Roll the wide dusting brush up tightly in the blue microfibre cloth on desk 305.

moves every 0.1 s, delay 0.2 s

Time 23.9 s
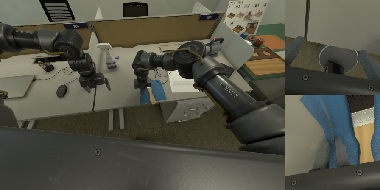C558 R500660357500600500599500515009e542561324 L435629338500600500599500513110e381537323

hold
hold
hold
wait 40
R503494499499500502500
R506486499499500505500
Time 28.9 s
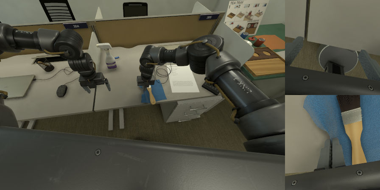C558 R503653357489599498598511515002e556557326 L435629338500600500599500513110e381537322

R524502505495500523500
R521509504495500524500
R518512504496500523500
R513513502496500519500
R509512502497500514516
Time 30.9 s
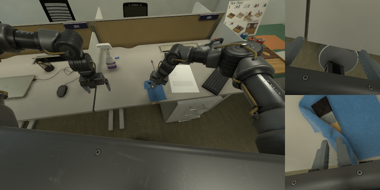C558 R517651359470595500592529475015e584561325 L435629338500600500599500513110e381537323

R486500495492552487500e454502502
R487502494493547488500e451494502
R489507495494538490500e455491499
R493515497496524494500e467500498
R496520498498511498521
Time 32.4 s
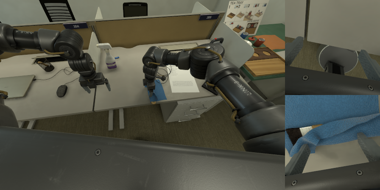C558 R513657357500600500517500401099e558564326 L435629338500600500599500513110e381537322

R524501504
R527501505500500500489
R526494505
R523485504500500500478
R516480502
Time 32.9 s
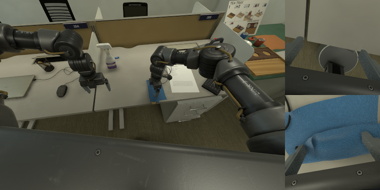C558 R524658359500600500517500402110e568563326 L435629338500600500599500513110e381537322

R511480502e510479501
R506486501
hold
hold
hold
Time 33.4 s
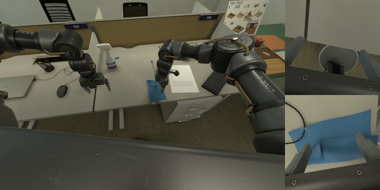C558 R532650361500600500517500402088e575556326 L435629338500600500599500513110e381537323

hold
R489500500500501500474
R476501500500503500460
R461502501500505500460
R454505502500506500460
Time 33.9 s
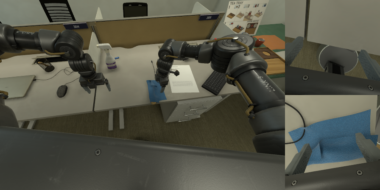C558 R530650361500600500517500401088e574556326 L434629338500600500599500513110e380537323

R465515503500505500460
R484523506500503500460
R502520514500501500460
R512509522501500500469
R515502526
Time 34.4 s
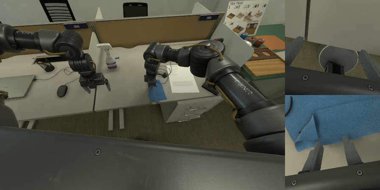C558 R514655362500600499509499400031e556562326 L435629338500600500599500513110e381537323

R515501526500500500500
R515502526
R517501525500500500507e469511492
R519492520501500500500e487503497
R520483512501500500533e511491504
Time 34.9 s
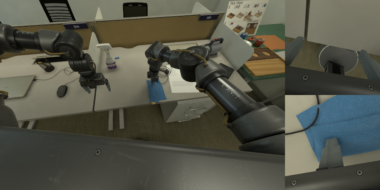C558 R521658374500600499509499400000e545566324 L435629338500600500599500513110e381537323

R517483497e540480512
R512488482e556478513
R509490476
R508490474500500500515
R508492473
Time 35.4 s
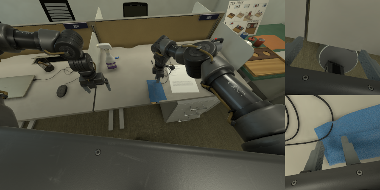C558 R529653377500600500509500400034e555561326 L435629338500600500599500513110e381537322

R506494479
R504497488
hold
hold
hold
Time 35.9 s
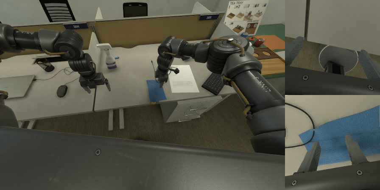C558 R532649366500600500509500400049e572557327 L434629338500600500599500513110e381537323

R501500496504496501500
R503500492510492503500
R505499487517487505500
R505499483521484507500
R505498479524482508500
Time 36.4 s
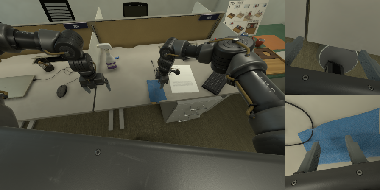C558 R533649364499600506514506401049e578557326 L435629337500600500599500513110e381537322

R504497478524481509500
R503497477525480508500e556515474
R503497477524481508500
R501498476524484506500
R499498477522487505500
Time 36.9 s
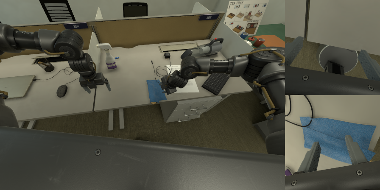C558 R535648355478588542539547421049e607562316 L435629338500600500599500513110e381537322

R496500477521489503500
R494501478521492502500
R493502478520495501500
R493503478519496501500
R491504477520498500500
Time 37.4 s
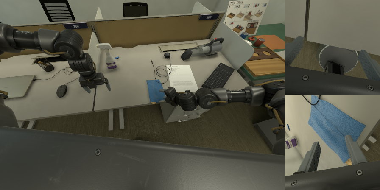C558 R533647342461565565549575455049e626581297 L435629338500600500599500513110e381537322

R490505475520501499500e475569456
R489506474520503498500
R485507474520509495500
R482509474518517493500e428575437
R484510477513521492500e423565430
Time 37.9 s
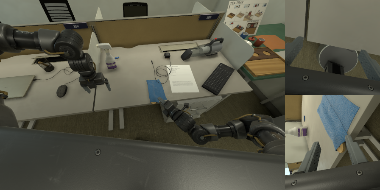C558 R529649330460542581551584482049e619613275 L434629338500600500599500513110e381537322

R489507484507519493500e434544436
R494504492503513496500e456524456
R498502497501507498500
hold
hold
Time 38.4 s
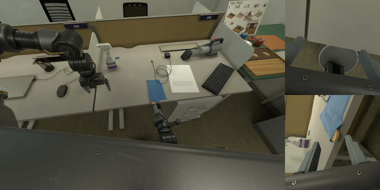C558 R523653321489529595556581482049e590639247 L435629338500600500599500513110e381537323

hold
hold
R499500500501500501500
R499502502502500505500e502500495
R498504504503501511497e503501488
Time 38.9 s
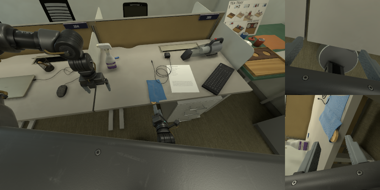C558 R523653320491529595556580481049e587640245 L435629338500600500599500513110e381537323

R497506506506503518500e500502479
R495507508508504524500e495503475
R495509509509504528500e491503482
R495509510509504528493
R496507513507503523500
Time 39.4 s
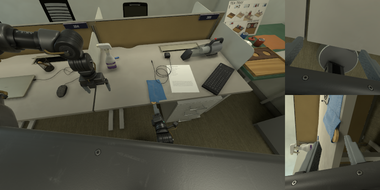C558 R522655323489519598535593486046e587641238 L435629338500600500599500513110e381537322

R497505515505502516494
R498503516503501508500
R498501515
R499500510
R500500504499500500467
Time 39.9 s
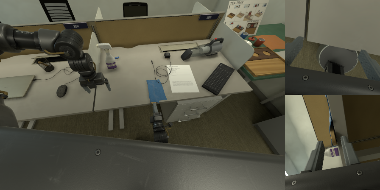C558 R520659330490503599501600497033e581642238 L435629338500600500599500513110e381537322

hold
hold
hold
R500500500500500501500
R500500500501500510500
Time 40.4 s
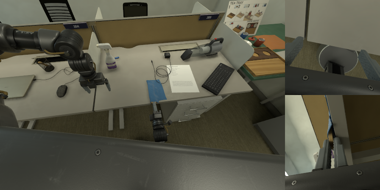C558 R520659332490504599500600496007e580642239 L435629338500600500599500513110e381537323

R501500500501501520500
R502498500499501531500
R504496500497501539500e501500493
R505494500496500545500e503499493
R506495501495500548500e503500491
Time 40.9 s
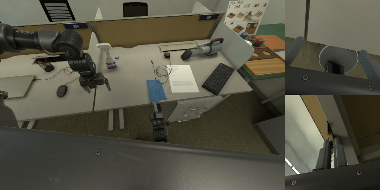C558 R520659332490501600475597496007e579642237 L435629338500600500599500513110e381537322

R506496501494500550500e502500489
R507497501495501550500e502500489
R508499501495501551500e501500489
R508500501495501551500e501500489
R508500501494500551500
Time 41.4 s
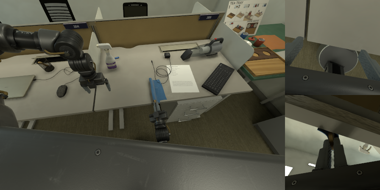C558 R523656333490501600411544491007e581642233 L435629338500600500599500513110e381537323

R507500500494500551500
R507501501495500551500
R507502501495501551500
R507503501494501550500e499499491
R506504500494500549500
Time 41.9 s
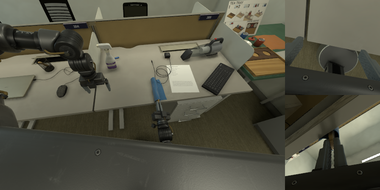C558 R527656333490501600411456492007e581642226 L435629338500600500599500513110e381537323

R506505501495500547500
R504506500496500543500
R503505500496501536500
R502504500497501528540
R501503501498500516540
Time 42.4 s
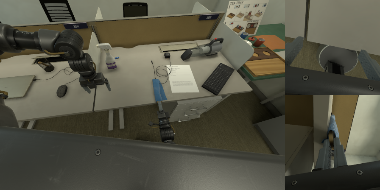C558 R530658334490501600474403498007e579642221 L435629338500600500599500513110e381537323

R500502501499500506540
R500500501500500500527
hold
hold
R500500499500500497500
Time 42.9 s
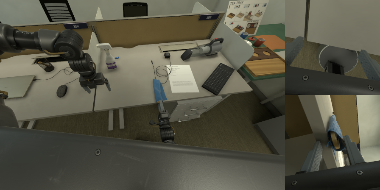C558 R530660334490501600500400501049e577642219 L435629338500600500599500513110e381537322

R501499499502500479500e508500506
R501499499504499458500
R500499499505499447500
R500500499505499445500
R500499499505499445500e509499513
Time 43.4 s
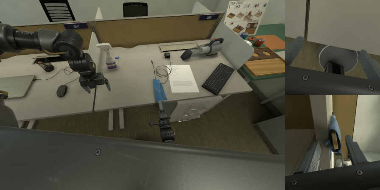C558 R530659334490501600471404498049e580642222 L435629338500600500599500513110e381537323

R500499499505499446500
R500500499505499445500
R500500500505499445500
R500499500506499445500e507499514
R500499500506499445500
